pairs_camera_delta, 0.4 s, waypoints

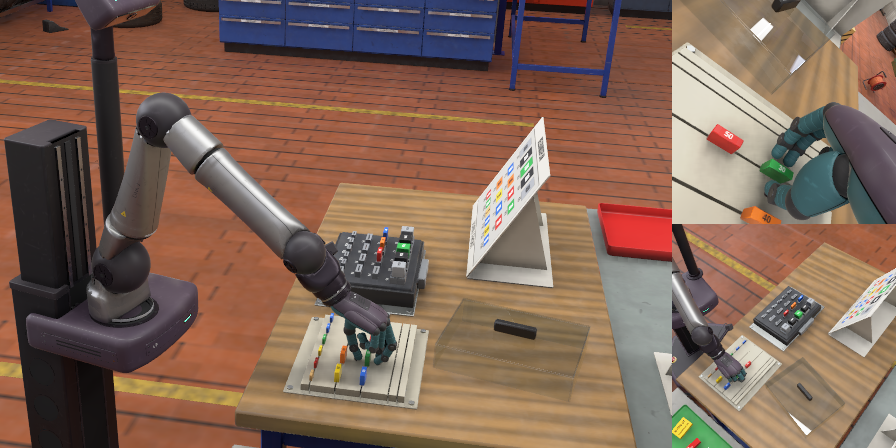R 60 241 1665, 1 91 40, 99 6 -16, 22, tips 15 28 125, 23 66 125, 6 65 125, -10 40 66, -22 39 60. Base. Camera 935, 3 -91 -41

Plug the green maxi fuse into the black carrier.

position x=+0 y=+0 z=+0 rotation rx=-0.1 ry=+0.0 rz=+0.0 grip=-12 thumb thumb_x=+0 thumb_y=+7 thumb_z=+0 index index_x=+0 index_y=-4 index_z=+0 middle middle_x=+0 middle_y=-6 middle_z=+0 ring ring_x=+0 ring_y=+1 ring_z=-1 little little_x=+1 little_y=+0 little_z=-1
